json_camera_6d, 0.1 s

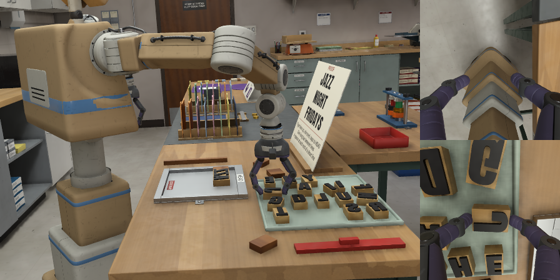R 172 135 1208, 6 97 25, -99 2 16, 47, tips 0 -31 146, 0 32 146. L -320 -72 1779, 5 97 25, 99 -2 -15, 56, tips 0 37 146, 0 -36 147. Base. Camera 467, -6 -97 -25
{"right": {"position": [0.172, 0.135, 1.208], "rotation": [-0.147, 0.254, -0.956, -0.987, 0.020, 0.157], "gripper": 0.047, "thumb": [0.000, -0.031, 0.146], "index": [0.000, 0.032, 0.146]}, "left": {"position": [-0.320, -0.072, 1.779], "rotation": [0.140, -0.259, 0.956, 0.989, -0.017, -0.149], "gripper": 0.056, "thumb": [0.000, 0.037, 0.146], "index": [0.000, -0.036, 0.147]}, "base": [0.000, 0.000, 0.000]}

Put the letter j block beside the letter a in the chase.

{"right": {"position": [0.171, 0.124, 1.205], "rotation": [-0.147, 0.254, -0.956, -0.987, 0.020, 0.157], "gripper": 0.031, "thumb": [0.000, -0.020, 0.143], "index": [0.000, 0.016, 0.142]}, "left": {"position": [-0.320, -0.072, 1.779], "rotation": [0.140, -0.258, 0.956, 0.989, -0.018, -0.149], "gripper": 0.056, "thumb": [0.000, 0.036, 0.146], "index": [0.000, -0.036, 0.147]}, "base": [0.000, 0.000, 0.000]}
